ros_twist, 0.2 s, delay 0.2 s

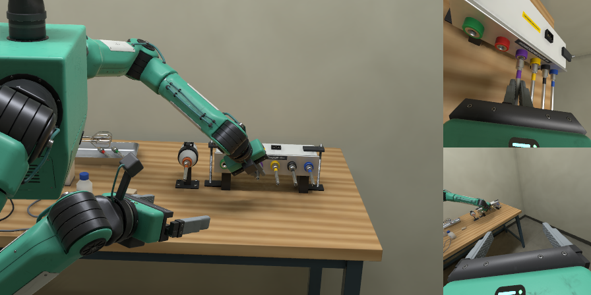R 347 -358 372, 63 74 -25, 76 -65 -1, 110. L 586 500 99, 47 54 -70, 85 -4 53, 9. Base. Camera 349 -1461 883, 6 94 -34, 100 -5 4

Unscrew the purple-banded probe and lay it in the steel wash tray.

right_twist: {linear: {x: 0.001, y: 0.002, z: 0.000}, angular: {x: 0.00, y: 0.00, z: 0.00}}
right_gripper: {position: 0.110}
left_twist: {linear: {x: -0.002, y: -0.002, z: -0.001}, angular: {x: -0.05, y: -0.64, z: 0.02}}
left_gripper: {position: 0.001}
cmd_vel: {linear: {x: 0.000, y: 0.000}, angular: {z: 0.00}}
